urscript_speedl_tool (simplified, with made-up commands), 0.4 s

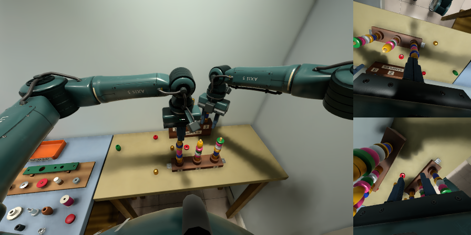R 137 397 423, -6 99 -8, 82 0 -58, 40. L 15 361 314, 1 100 2, -99 1 -11, 0. Base. Camera 1329, 0 65 76, 100 0 0

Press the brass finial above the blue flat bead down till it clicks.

right: speedl(in_tool([0.000, 0.000, 0.000, 0.00, 0.00, 0.00]), a=5)
right: rq_move(162)
left: speedl(in_tool([0.007, 0.006, -0.010, -0.03, 0.06, 0.00]), a=5)
left: rq_move(190)
set_base([0.000, 0.000, 0.000])
